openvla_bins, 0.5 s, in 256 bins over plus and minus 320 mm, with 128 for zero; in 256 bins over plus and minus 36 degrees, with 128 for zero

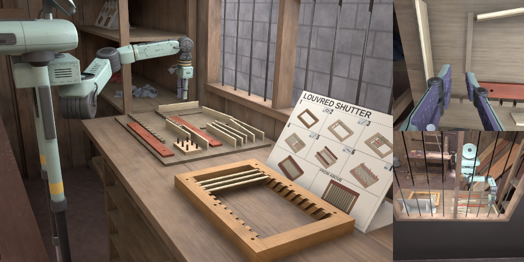R -65 -178 1868, -5 92 38, 46 36 -81, 23. Base. Camera 541, 1 -95 -32

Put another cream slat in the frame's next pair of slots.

119 128 154 115 130 121 50 128 128 128
